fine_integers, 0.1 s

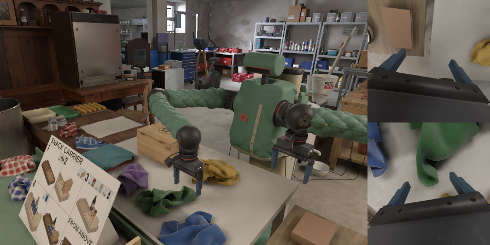R 795 194 56, 0 0 -100, 14 -99 0, 100. L 550 459 158, 0 0 -100, 0 -100 0, 110. Camera 1325 798 616, -60 -72 -35, -77 63 2
79504,19351,5640,31300,2274,-19,10000,54978,45881,15753,31414,13,-32,11000

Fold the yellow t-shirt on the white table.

79517,19372,2485,31312,2280,57,10000,54942,45872,15774,31420,19,-11,11000
